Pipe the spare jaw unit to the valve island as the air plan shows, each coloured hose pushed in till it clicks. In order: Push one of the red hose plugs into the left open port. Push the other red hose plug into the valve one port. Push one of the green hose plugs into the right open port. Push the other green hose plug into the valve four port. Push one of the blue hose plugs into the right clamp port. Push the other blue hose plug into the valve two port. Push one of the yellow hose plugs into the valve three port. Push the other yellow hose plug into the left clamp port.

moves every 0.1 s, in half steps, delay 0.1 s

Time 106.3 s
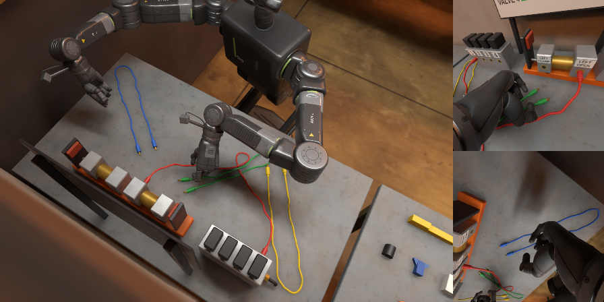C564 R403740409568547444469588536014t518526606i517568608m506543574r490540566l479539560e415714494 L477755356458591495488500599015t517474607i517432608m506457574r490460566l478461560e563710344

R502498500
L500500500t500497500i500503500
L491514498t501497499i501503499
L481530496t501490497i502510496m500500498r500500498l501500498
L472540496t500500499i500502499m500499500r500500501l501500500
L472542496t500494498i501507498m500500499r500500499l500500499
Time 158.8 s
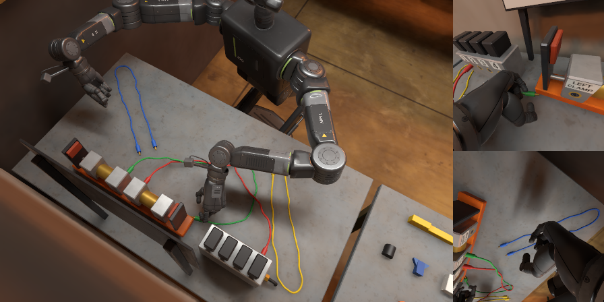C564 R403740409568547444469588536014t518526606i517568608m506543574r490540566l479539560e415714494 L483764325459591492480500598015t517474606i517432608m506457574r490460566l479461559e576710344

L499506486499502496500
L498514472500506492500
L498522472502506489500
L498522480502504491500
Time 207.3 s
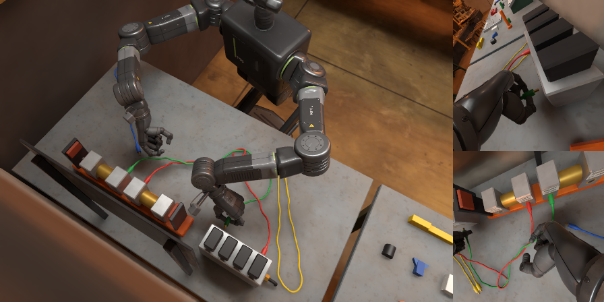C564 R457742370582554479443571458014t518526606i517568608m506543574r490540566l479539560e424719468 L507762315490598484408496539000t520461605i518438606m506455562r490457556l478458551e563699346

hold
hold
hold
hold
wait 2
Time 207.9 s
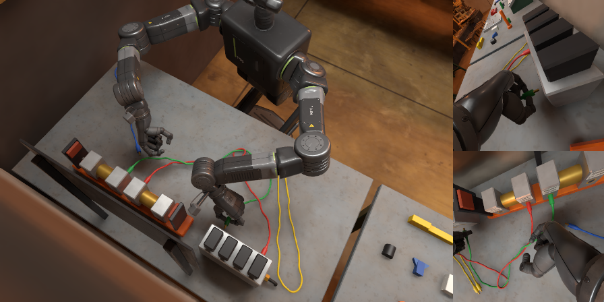C564 R457742370582554479443571458014t518526606i517568608m506543574r490540566l479539560e424719468 L507762315490598484408496539000t520461605i518438606m506455562r490457556l478458551e563699346

hold
L495496497502502498500
L490494494502504498500
L488496491
L490496490500502500500
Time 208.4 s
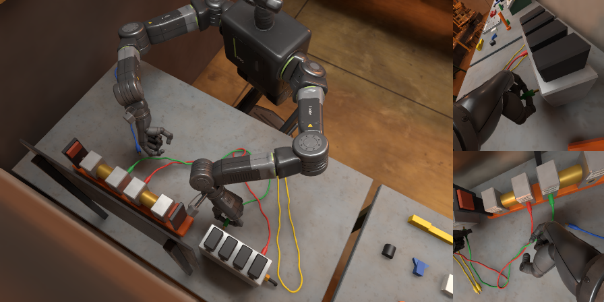C564 R457742370582554479443571458014t518526606i517568608m506543574r490540566l479539560e424719468 L505762314490598486409497540000t520461605i518438606m506455562r490457556l478458551e561699346

L491496488
L493496489
hold
L498498498
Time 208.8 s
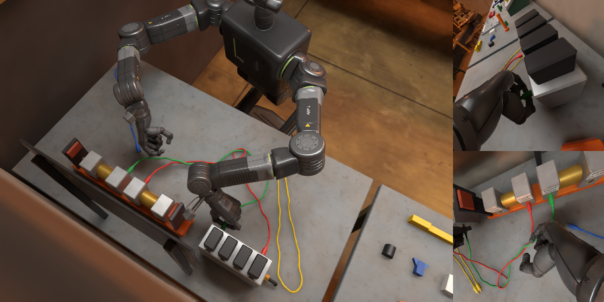C564 R458742371582554479443571458014t518526606i517568608m506543574r490540566l479539560e424719468 L504762311490599486409497541000t519461605i518438606m506455562r490457556l478458551e560699346

hold
hold
hold
L500496498500506500500
L499496496502512500500
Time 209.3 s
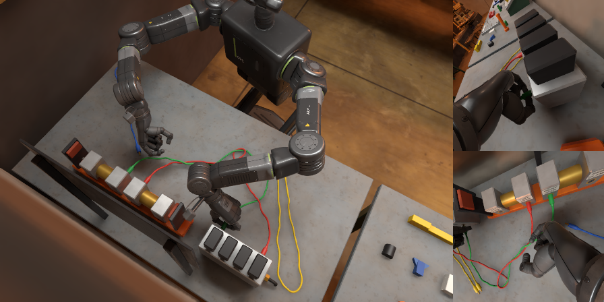C564 R458742371582554479443571458014t518526606i517568608m506543574r490540566l479539560e424720468 L504762311490598486409497541000t519461604i518438606m506455562r490457556l478458551e560699346

L498494492504510499500
L494494491
L491496490502500498500
L489496488502498498500
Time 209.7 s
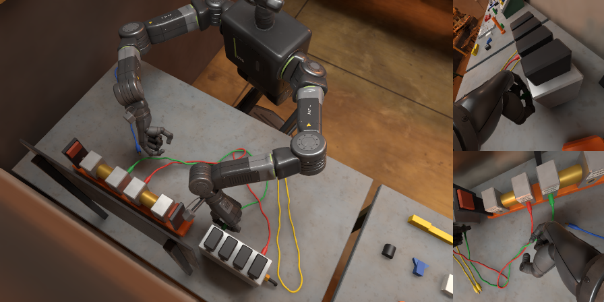C564 R458742371582554479443571458014t518526606i517568608m506543574r490540566l479539560e424720468 L504762310490599488411497545000t519461604i518438606m506455562r490457556l478458551e560699346

L489496488
L489496486502500500500
L489498488502498500500
L489498488500496500500t504482488i504520488
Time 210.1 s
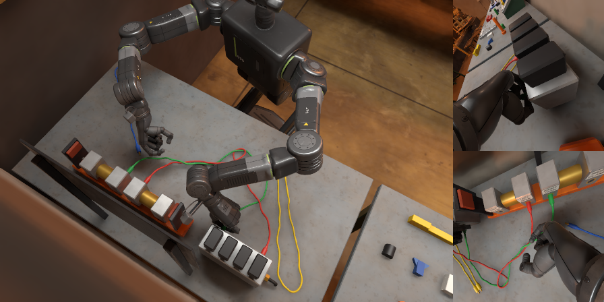C564 R458742371582554479443571458014t518526606i517568608m506543574r490540566l479539560e424720468 L503761309492599490410497544000t516460604i518438606m506455562r490457556l478458551e557700347

L490498492500494500500
L490496494500494500500
hold
hold
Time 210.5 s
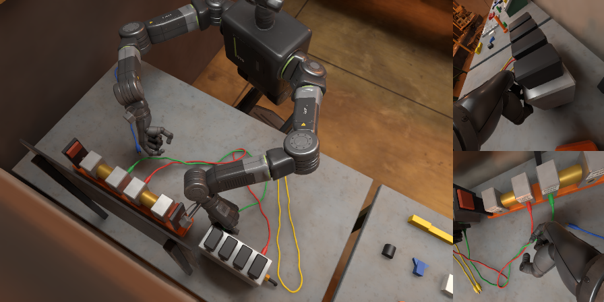C564 R458742371582554479443571458014t518526606i517568608m506543574r490540566l479539560e424720468 L502762308493599490408497540000t515460604i518438607m506455562r490457556l478458551e555700347

L496496501498506502500
L502496508497510503500
L505496511497510503500
L505498511498506500500
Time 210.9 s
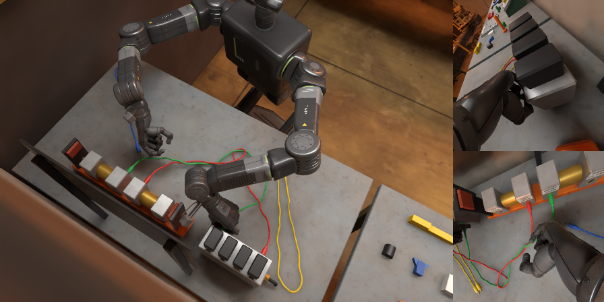C564 R457742370582554479443571458014t518526606i517568608m506543574r490540566l479539560e424720468 L503762309491599488410497543000t517460604i519438607m506455562r490457556l478458551e559699346

L505496511
L502496510500502500500
hold
hold
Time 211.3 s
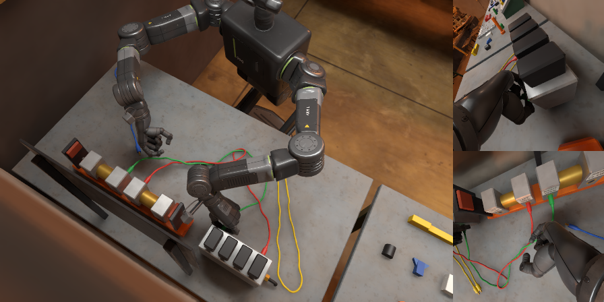C564 R457742370582554479443571458014t518526606i517568608m506543574r490540566l479539560e423719468 L503762309490599488411497545000t518460604i519438607m506455562r490457556l478458551e560699346

Lt501490494i501511494
Lt499500500i500501500
Lt500501500i500499500
Lt500501500
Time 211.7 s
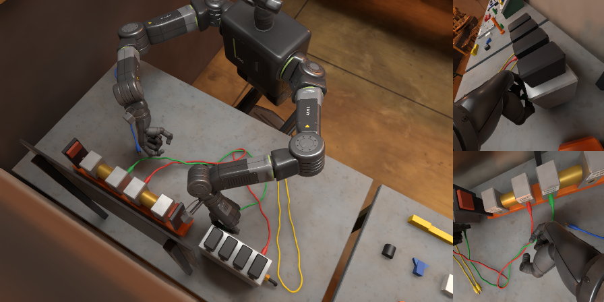C564 R457742370582554479443571458014t518526606i517568608m506543574r490540566l479539560e423719468 L503761309490599488411496545002t518462605i519436607m506455562r490457556l478458551e560699346

Lt500502500i500499500
Lt500502501i500499500
hold
Lt500501499i500499499
Lt500500499
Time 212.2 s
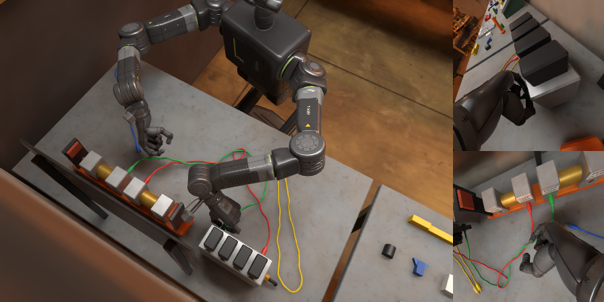C564 R457742370582554479443571458014t518526606i517568608m506543574r490540566l479539560e424719468 L503762310490599488411497545005t518465605i519434607m506455562r490457556l478458551e560699346

hold
R494496508499500504500 L503484505t500503500i500501500m500501502r500501502l500500501
R481492517497502513500 L507462513t499504501i499501501m500501507r500502504l501502503e503478503
R465490526493504524500 L514442526t499508502i499498501m500502507r500501503l501502505
R453490535491506531500 L524434544t499507502m500501507r500501506l500501503e527454510
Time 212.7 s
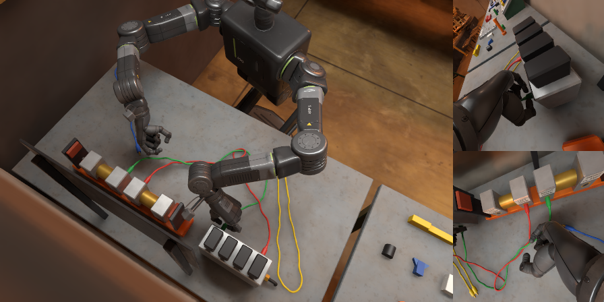C564 R454742373577560477436565458014t518526606i517568608m506543574r490540566l479539560e422718471 L505756312490599488411497545008t518469606i518434607m506456568r490459559l479460554e562695347

R447492539492506535500 L530438551m500500505r500501505l500500502e531454511
R445496539492506537500 L529446547m500500504r500500504l500500502e529464510
R445502537492506537500 L522464532t500501500r500500502e520480506
R447510537494506536500 L510482516r500500502l500500502
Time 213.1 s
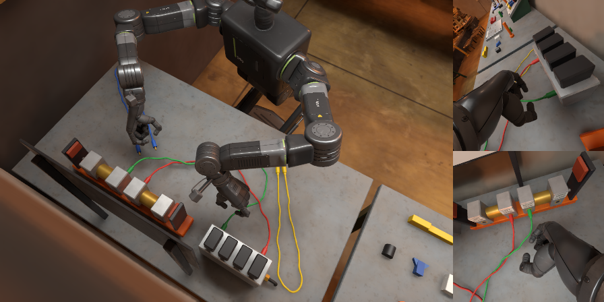C564 R442742380558575470421544457014t518526606i517568608m506543574r490540566l479539560e418714481 L510745320490599487411496545014t517473607i518432607m506457573r490459564l478460557e569688349

R447516537494506536500 Ll500500502
R447522539494506538500
R447526539494506538500
R447530539494506538500
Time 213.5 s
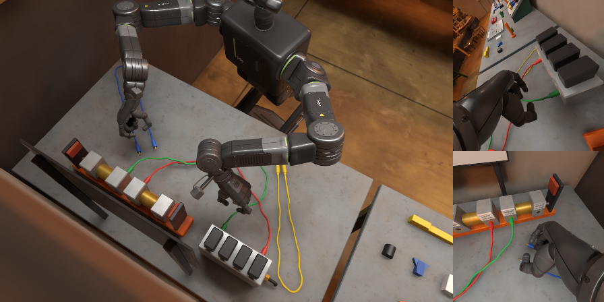C564 R430747387535587464411520460014t518526606i517568608m506543574r490540566l479539560e416714490 L510745321490599488411497545014t517474607i518432608m506457574r490459566l478460559e569688349

R454542531495504534500
R466554520496504526500 Ll501501501
R481560506498502517500
R495556495498502509500
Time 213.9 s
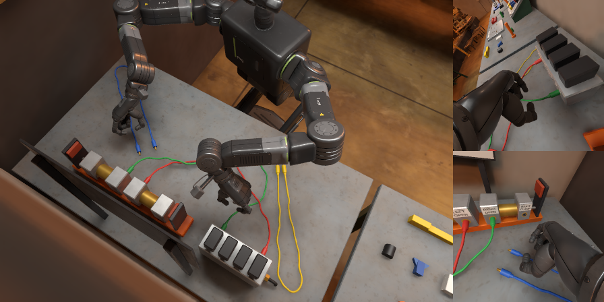C564 R422757391517590461408501462014t518526606i517568608m506543574r490540566l479539560e415719496 L510745321490599488411497545014t517474607i518432607m506457574r490459566l479461560e569688349

R504542491
hold
hold
hold
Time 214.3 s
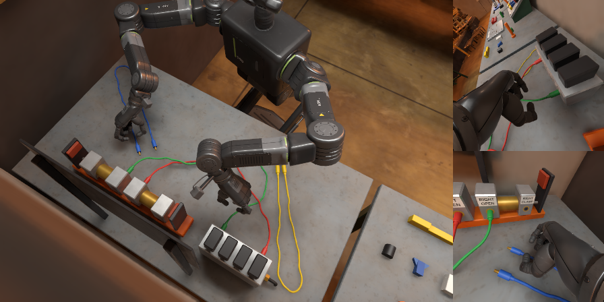C564 R422763390516591461407500462014t518526606i517568608m506543574r490540566l479539560e415722495 L510745321490599488411497545014t517474607i518432607m506457574r490459566l479461560e569688349

R500498502
R502502500
R506518490500502500500
R512536479500504500500
R511542477
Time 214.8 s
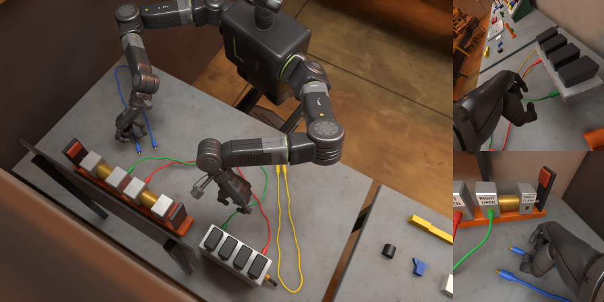C564 R423767387515591461407500463014t518526606i517568608m506543574r490540566l479539560e416724492 L510745321490599488411497545014t517474607i518432608m506457574r490459566l479461560e569688349

R510540481500504500500
R506532490
R503528497
R500514502
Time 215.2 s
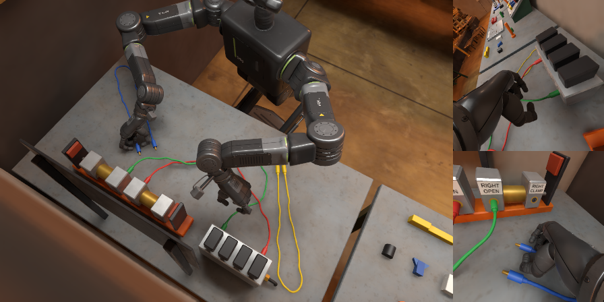C564 R424774384515591460406500465014t518526606i517568608m506543574r490540566l479539560e417728488 L510745321490599488411497545014t517474607i518432608m506457574r490459566l479461560e569688349

hold
hold
Rt499502500i500498500
Rt499505501i500496501
hold
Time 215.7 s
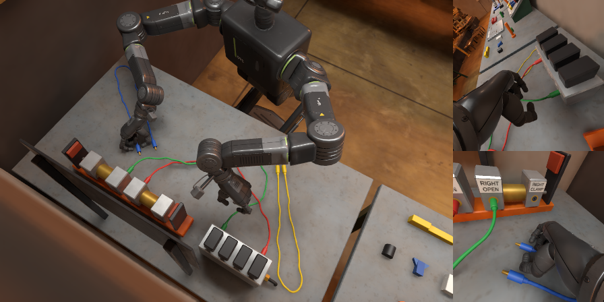C564 R424774384515591460406500465013t518527606i518567607m506543574r490540566l479539560e417728488 L510745321490599488411497545014t517474607i518432607m506457574r490459566l479461560e569688349

Ri500496501
Ri500495500
Ri500495500
Rt500502500i501495500
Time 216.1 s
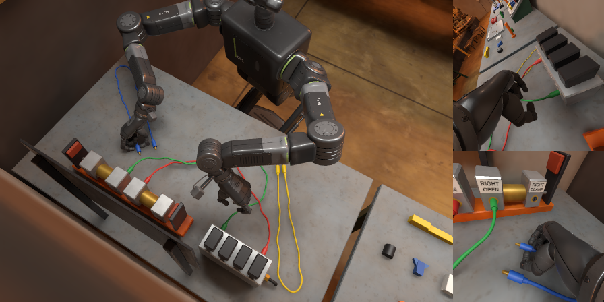C564 R424774384515591460406500465007t518531606i518562608m506543574r490540566l479539560e417728488 L510745321490599488411497545014t517474607i518432607m506457574r490459566l479461560e569688349

Rt500503500i501495500
Rt499502500i500498500
Rt500508496i501492496m500500499r500500499l500501498
Rt501517491i503484490m500500497r500500497l500500497
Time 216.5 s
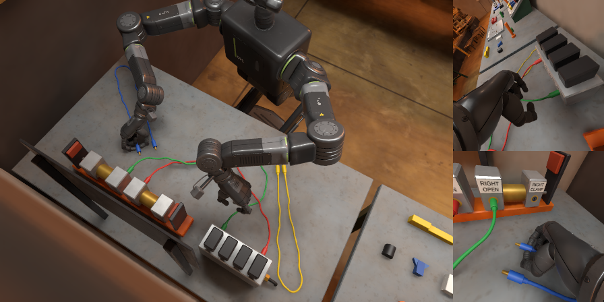C564 R424774384515591460406500465004t518532606i518559608m506543574r490540566l479539560e417728488 L510745321490599488411497545014t517474607i518432608m506457574r490459566l479461560e569688349

Rt502524485i505478484l501500497
R503500503m500500497r500500497l501500497
R503488503i505479486m500500497r500500497
R501472504m500500497l501500498
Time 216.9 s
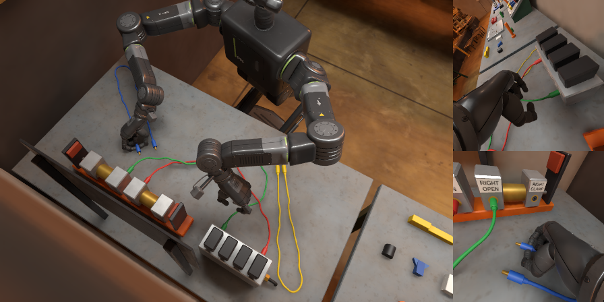C564 R424774384515591460406500465001t518535605i519557607m507543570r490540562l479539556e417728488 L510745321490599488411497545014t517474607i518432607m506457574r490459566l479461560e569688349

R500454502t502521487i504480487m500500497r500500497l500500498
R500444502t502517491i504483490m500500497l500500498
R500430502t502512494i503487493m500500497r500501497l500500498
R500416502t501509495i502489495m500500497r500501497l500501498
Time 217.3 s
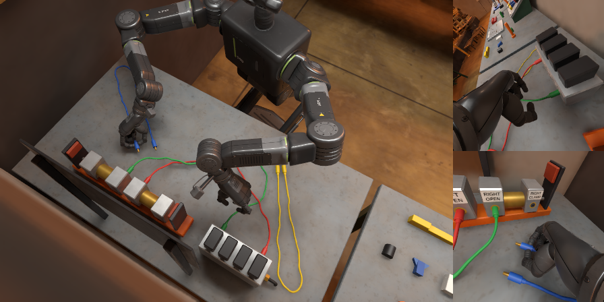C564 R424765385515591460406500465001t518535606i518558607m507544566r490540559l479539554e416722488 L510745321490599488411497545014t517474607i518432608m506457574r490459566l479461560e569688349

R500418502i502489494m500500497l500501498
R502432502t501510494m500501498r500501498
R500462502
R500484500m500501499r499502499l500501499
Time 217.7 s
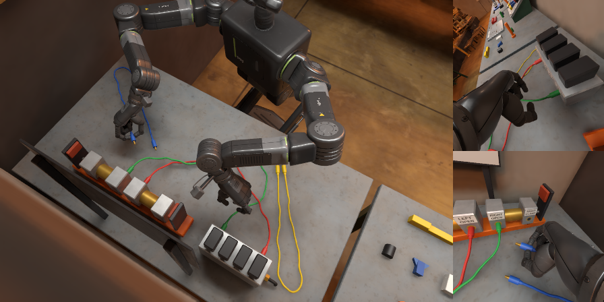C564 R424750385515591460406500465002t518534606i518558608m507544563r490541557l479540552e416716488 L510745321490599488411497545014t517474607i518432608m506457574r490459566l479461560e569688349

hold
hold
hold
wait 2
R497498505502508498500 L484496520504502509500e491486506
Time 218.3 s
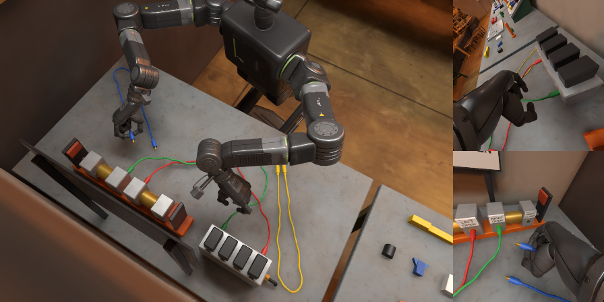C564 R424750384515591460406500465002t518534606i518558608m507545562r490542556l478541551e416716488 L510745321490599488411497545014t517474607i518432608m506457574r490459566l479461560e569688349

R493498506503518495500e503490487 L464496539510502518500e492480508
R491498506504526491500 L445494558516502527500e491488506
R487498507506532488500 L437494568520504532500
R485500507506536488500 L434494570520504534500
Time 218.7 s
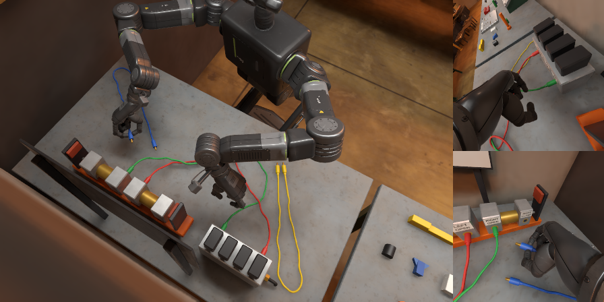C564 R423750385514591461403505478002t518534606i518558608m507545562r490542556l478541551e417715485 L501744329476597496413481545014t517474607i518432608m506457574r490459566l479461560e568685350

R487498507504536489500 L432494571521504536500
R488500509503536487500 L432496573523504536500
R486500509503536487500 L432496573523504536500
R486500509501536487500 L430496571523504536500
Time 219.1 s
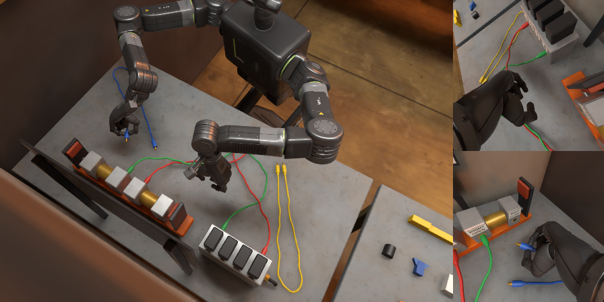C564 R419750386512591460401514503002t518534606i518558608m507545562r490542556l478541551e418714480 L487743344454588510422454542014t517474607i518432608m506457574r490459566l479461560e566688349

R486500509501536487500 L430498571523504536500
R485502507499536486500 L431498573523504536500
R485500507499536486500 L431498573523504536500
R488500509499534488500 L432498571523504536500
